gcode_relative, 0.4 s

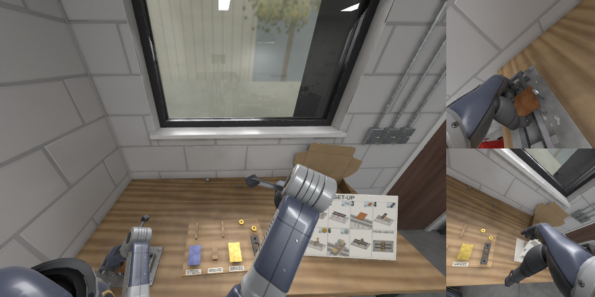R 466 -38 398, 0 0 -100, 100 0 0, 96, tips 15 -12 123, 21 106 124, 4 106 125, -13 107 122, -28 104 102. L 282 528 50, 0 3 -100, 35 -94 -2, 34, tips 15 -12 124, 15 -79 125, 7 -43 71, -10 -41 64, -21 -40 57. Base. Camera 119 31 803, 82 27 -51, 31 -95 0

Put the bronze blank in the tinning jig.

T2 G91 G1 X0.0 Y0.7 Z-1.1 A0.0 B0.0 C0.0 S38.2
T2 M100 (thumb) 0.0 5.1 0.0
T2 M100 (index) 0.2 -5.9 0.1
